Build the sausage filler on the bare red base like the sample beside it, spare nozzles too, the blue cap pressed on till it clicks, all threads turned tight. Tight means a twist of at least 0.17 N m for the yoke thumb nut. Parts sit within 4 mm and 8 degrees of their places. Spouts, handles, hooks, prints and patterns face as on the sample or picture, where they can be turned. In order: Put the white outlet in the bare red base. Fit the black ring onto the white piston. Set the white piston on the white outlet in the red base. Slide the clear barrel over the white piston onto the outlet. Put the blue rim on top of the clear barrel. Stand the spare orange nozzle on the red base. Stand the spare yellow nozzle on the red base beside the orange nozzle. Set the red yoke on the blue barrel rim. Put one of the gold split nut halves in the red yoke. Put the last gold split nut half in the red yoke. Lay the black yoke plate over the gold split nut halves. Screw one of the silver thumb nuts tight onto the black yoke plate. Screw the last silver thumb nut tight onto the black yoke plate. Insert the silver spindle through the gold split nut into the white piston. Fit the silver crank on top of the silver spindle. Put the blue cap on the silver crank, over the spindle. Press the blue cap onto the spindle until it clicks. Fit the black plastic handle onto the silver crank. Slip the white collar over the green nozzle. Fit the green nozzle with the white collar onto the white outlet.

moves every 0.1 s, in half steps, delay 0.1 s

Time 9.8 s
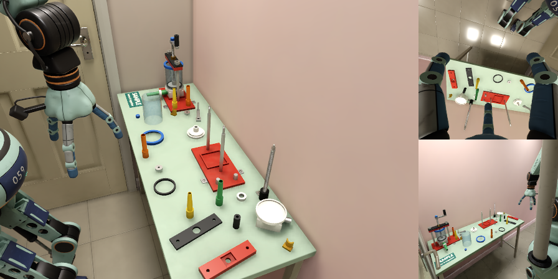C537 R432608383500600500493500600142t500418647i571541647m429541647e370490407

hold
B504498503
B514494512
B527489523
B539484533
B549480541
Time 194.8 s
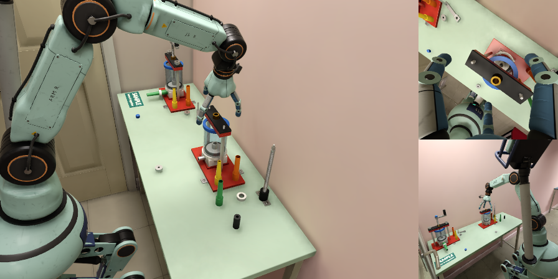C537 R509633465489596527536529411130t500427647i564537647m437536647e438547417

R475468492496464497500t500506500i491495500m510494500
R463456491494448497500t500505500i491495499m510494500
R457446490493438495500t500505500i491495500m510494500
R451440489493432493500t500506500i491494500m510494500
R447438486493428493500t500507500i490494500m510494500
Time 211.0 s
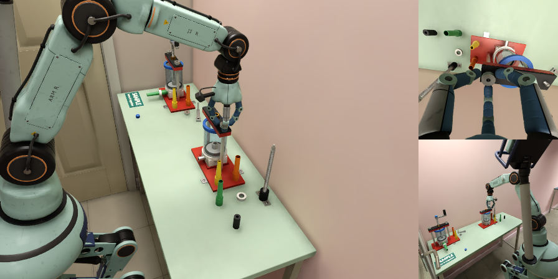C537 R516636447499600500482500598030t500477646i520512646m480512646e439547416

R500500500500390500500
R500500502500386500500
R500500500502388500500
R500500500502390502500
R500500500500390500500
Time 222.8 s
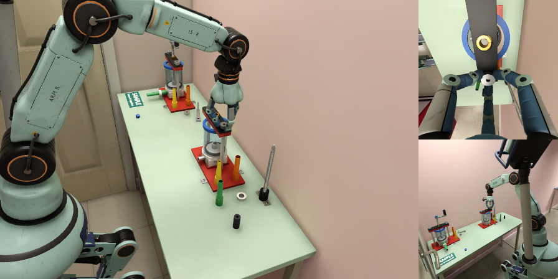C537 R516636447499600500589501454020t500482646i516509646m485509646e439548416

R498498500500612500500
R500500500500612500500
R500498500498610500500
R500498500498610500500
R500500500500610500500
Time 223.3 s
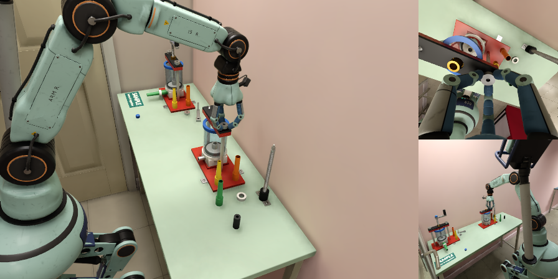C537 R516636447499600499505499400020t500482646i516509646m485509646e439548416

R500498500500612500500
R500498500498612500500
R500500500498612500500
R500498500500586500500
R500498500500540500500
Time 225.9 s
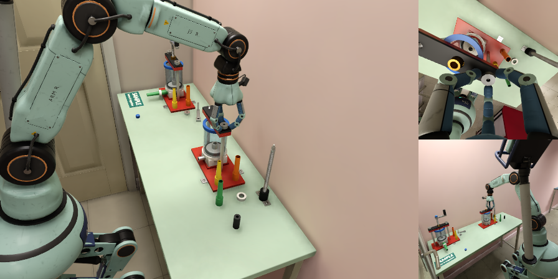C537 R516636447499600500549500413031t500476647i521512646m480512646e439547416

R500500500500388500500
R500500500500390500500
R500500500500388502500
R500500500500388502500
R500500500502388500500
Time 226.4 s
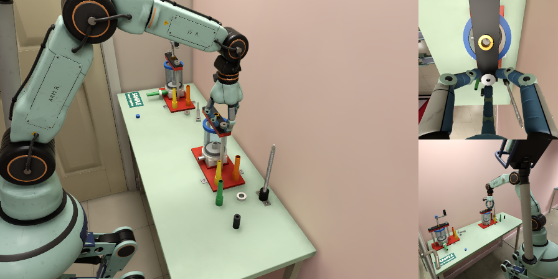C537 R516636447499600499600501498031t500476647i521512646m480512646e439548416

R500500500502388500500
R500500500500388500500
R500500500500388500500
R500500500500388500500
R500500500500390500500
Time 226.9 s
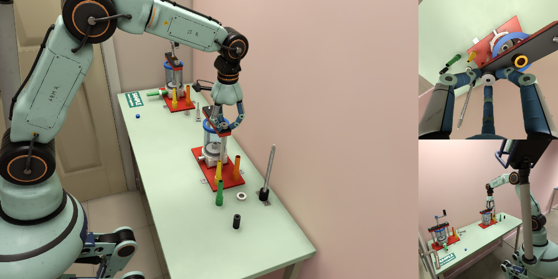C537 R516636447499600500552501585031t500476647i521512646m480512646e439547416

R500500500500388502500
R500500500500388502500
R500500500502388500500
R500500500502388500500
R500500500500388500500
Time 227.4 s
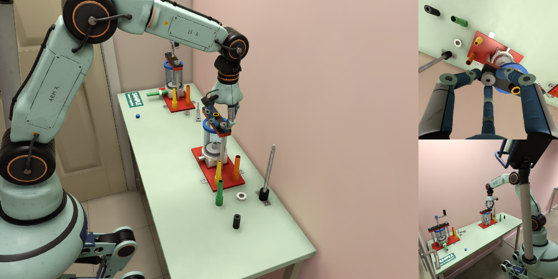C537 R516636447499600500453500588031t500476647i521512646m480512646e439547416

R500500500500388500500
R500500500500388500500
R500500500502388500500
R500500500502390500500
R500500500500414500500
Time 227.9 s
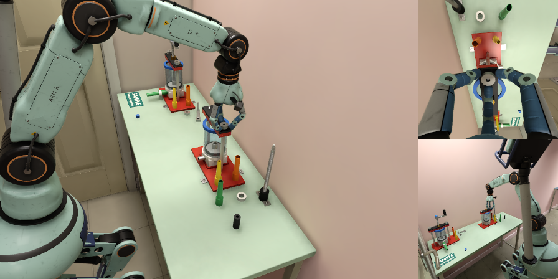C537 R516636447499600500400499504031t500476647i521512646m480512646e439547416

R500500500500458500500
hold
R500500500
Rt500505500i492495500m504498500
hold
Rt500505500i496498500m504498500
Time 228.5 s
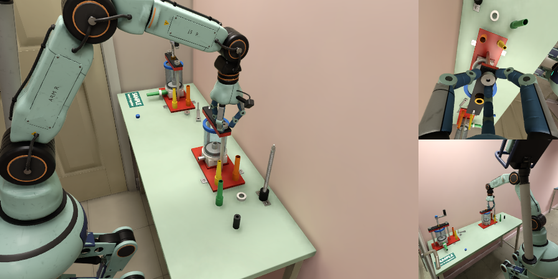C537 R516636447499600500401499485027t500479647i518510646m481511646e439548416

Rt500501500i501500500m504497500
Rt500502499i498498499m501499500
Rt500513494i483490491m514492492
Rt500522489i473484483m523486484
Rt500522488i473485482m525486483
R500498500500524500500t500521489
R500498500500568500500
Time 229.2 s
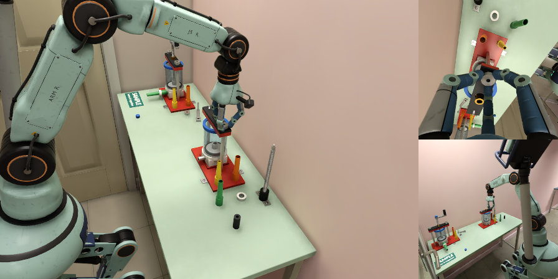C537 R516637447499600500400499492019t500482646i515508646m485510646e439548416

R498498500498600500500
R498498502498612500500t500521489i471487481m524483483
R500498502500612500500t500523486i468487477m527481479
R500498502500610500500t500526484i465486474m529479476
R500498502500612500500t500527483i464485472m531478474
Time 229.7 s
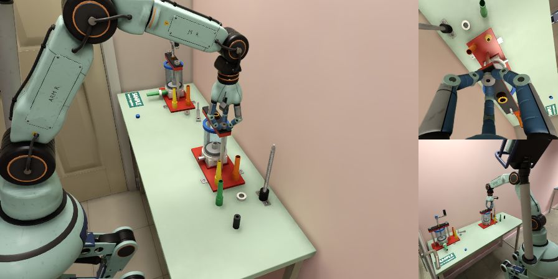C537 R515637446499600500439499579018t500483646i516506646m486511646e439548416

R500498502498610500500
R502498502498610500500i464486473
R502498500500612498500
R502498500500614498500
R502498500498612500500t500526484i463487473m530477474
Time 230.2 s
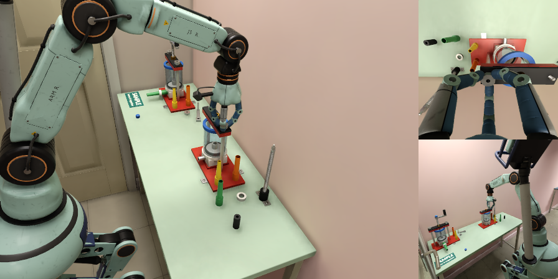C537 R515637447499600500537501593018t500483646i515506646m485511646e439547416

R502498500498612500500
R502498500500610500500
R502498498500612500500
R502498498498610500500
R500498498498612500500
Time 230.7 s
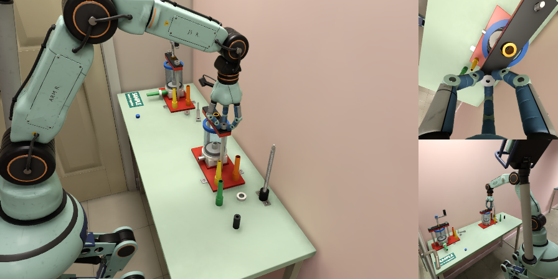C537 R515637447498600499599502515018t500483646i514507646m485510646e439548416

R500498498500612498500
R501498496500612498500
R499498496498612500500i464487473m531477473
R498498498498612500500
R498498498500612500500
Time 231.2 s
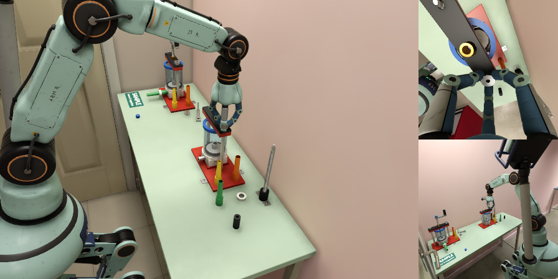C537 R516637447499600499562500422018t500483646i514507646m484510646e439548416

R498498498500612500500
R496498497500612500500
R496498497498610500500
R496498499498610500500
R496498499500610500500i464488473
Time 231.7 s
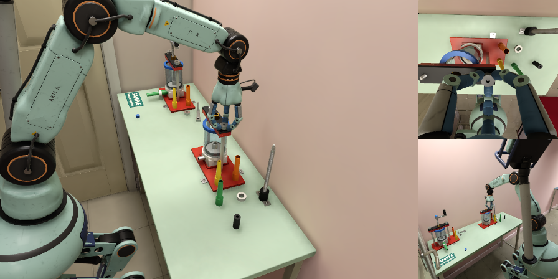C537 R516637447499600499464499407018t500483646i514508646m484510646e439548416

R496498499500610500500
R496498501500586500500
R496498501500544500500
hold
hold
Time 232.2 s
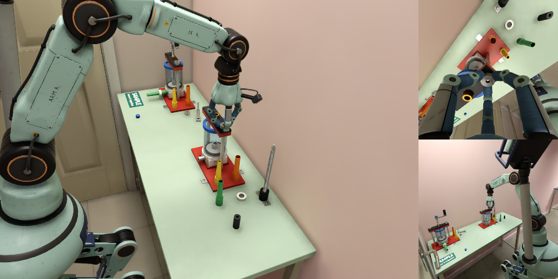C537 R516637446499600500417499444018t500483646i513509646m483509646e439547416

R500500500500500500500
Rm534480473
R498500502t500525485i467485474
hold
R500500500500500500500
hold
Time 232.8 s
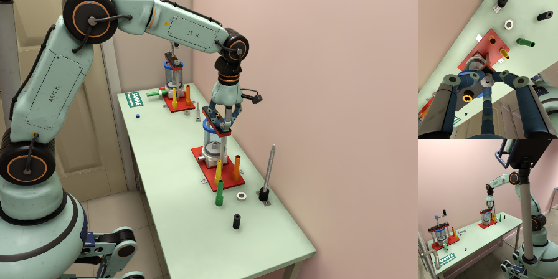C537 R516637446499600500417499444018t500484645i511510645m481508646e439548416

Ri468484475m536481472
hold
Rt500524486i470484477m535482474
Rt500512494i484492491m519491490
Rt500499500i500501500m500499500
Rt500498500i502502500m498501500
Rt500496500i503502500m497501500
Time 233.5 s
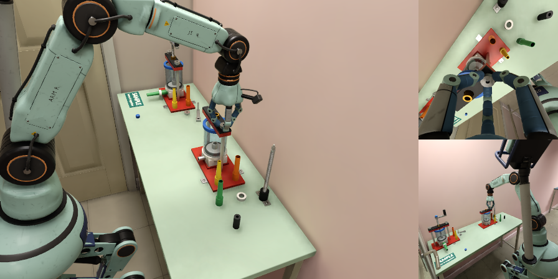C537 R516637446499600500417499444021t500482646i513510646m480509647e439548416

hold
hold
hold
Rm498500500
R498500502500470502500
R495498503500424502500m498501500
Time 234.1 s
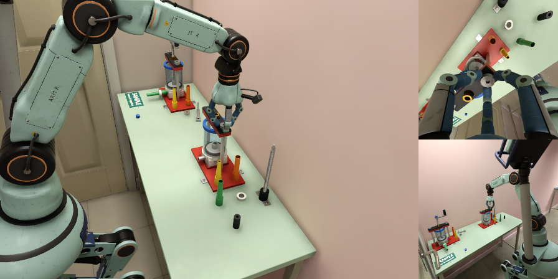C537 R516637446499600500419499442027t500479646i515511646m478510646e439548416

R497498504500398500500i503501500m501500500
R498498502502390500500m502500500
R500500500502388500500i503501500
R500500500500390500500
R500500500500388500500
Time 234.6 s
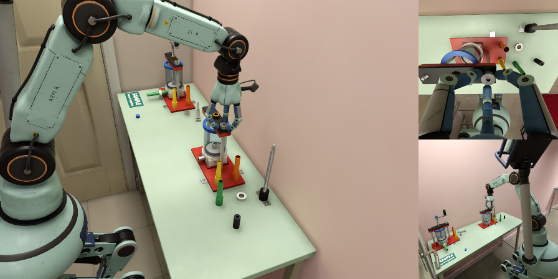C537 R516637447499600500501500400029t500479646i518513646m479510646e439547416

R500500500502388500500t500499500i501500500m501501500
R500500500502388500500t500498500i501499500
R500500500500390500500t500498501i502499500
R500500500500388500500
R500500500500388502500t500499501
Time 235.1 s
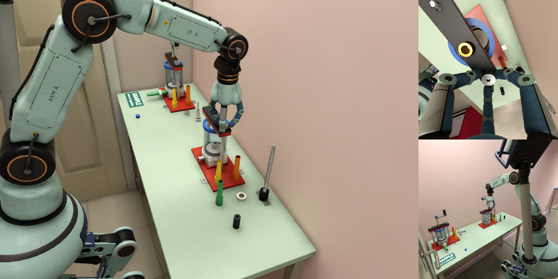C537 R516637447499600500586500450030t500477646i520512646m479511646e439547416

R500500500500388502500
R500500500502390500500m500501500
R500500500502390500500
R500500500500388500500
R500500500500388500500
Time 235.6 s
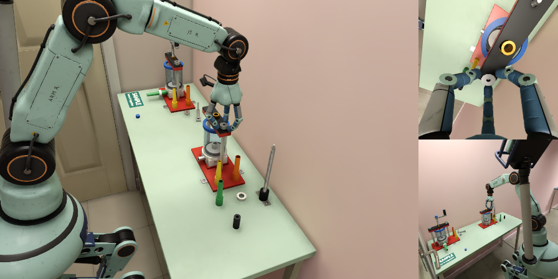C537 R515637447499600500587501549031t500476647i521512646m480512646e439547416

R500500500500388500500
R500500500500388500500
R500500500500386502500
R500500500500388502500
R500500500502388500500
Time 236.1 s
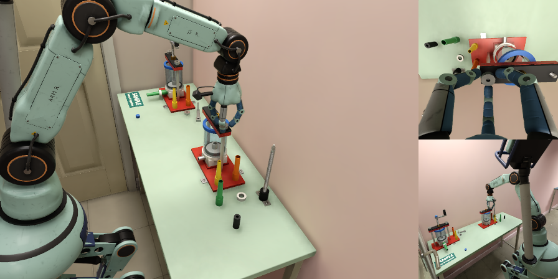C537 R515637447499600499500501600031t500476647i521512646m480512646e439548416

R500500500502390500500
R500500500500388500500
R500500500500388500500
R500500500502388500500
R500500500502390500500
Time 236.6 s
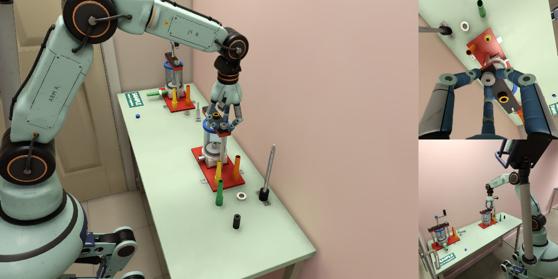C537 R515637447499600500414499551031t500476647i521512646m480512646e439548416

R500500500500390500500
R500500500500418500500
R500500500500460500500
hold
Rt500501500
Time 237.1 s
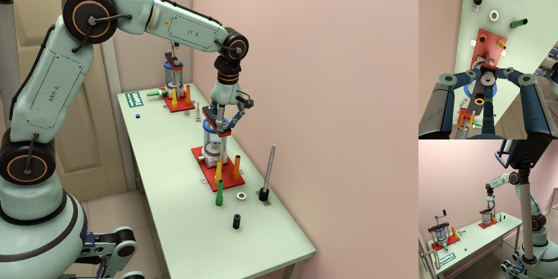C537 R516637447499600499401499485031t500476647i521512646m480512646e439548416

Rt500505500i492495500m508495500
hold
Rt500505500i496498500m504498500
Ri501500500m499500500
Rt500512495i485492492m515491492
Rt500522488i472484481m528484481
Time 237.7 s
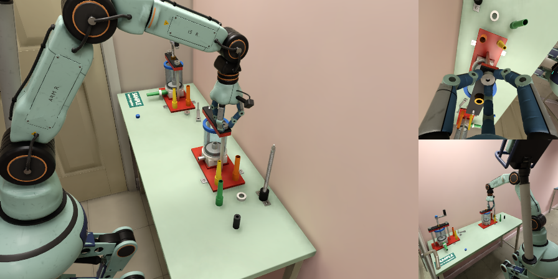C537 R516637447499600499401499485022t500481647i516509647m483510647e439548416

Rt500528482i465480472m535479472
Ri467480473
R500498500500530500500t500526484i468480474m532480474
R500498500500574500500t500526484
R500498500500602500500i468480473m532479473
R500498500498612500500
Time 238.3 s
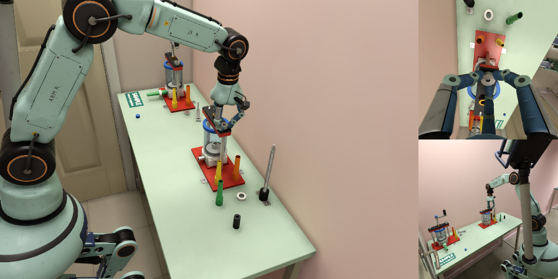C537 R516637447499600500402499520018t500483646i514509646m486510646e439548416

R500498500498612500500
R500498500500610500500
R500498500500610498500
R500498500498610500500
R500498500498610500500
